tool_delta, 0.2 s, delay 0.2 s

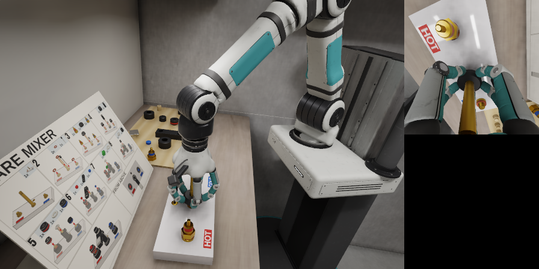R 2 436 464, 0 100 0, -22 0 98, 43, tips 0 -32 146, 25 -8 146, 15 21 147, -18 24 147, -32 -11 147. Base. Camera 501, 3 48 88, 100 -7 0

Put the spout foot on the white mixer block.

R500500500500500500503t500498500i502500499m501501500r500501500l498499500 B500500500
